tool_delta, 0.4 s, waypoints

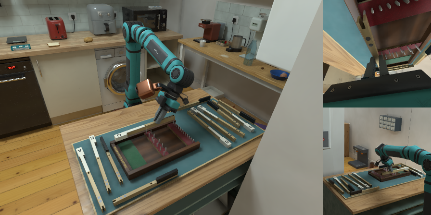R 4 544 716, -44 85 -28, 53 0 -85, 12. Camera 1520, 2 55 83, 100 -4 0

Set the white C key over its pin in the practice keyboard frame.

R506501510500500500489
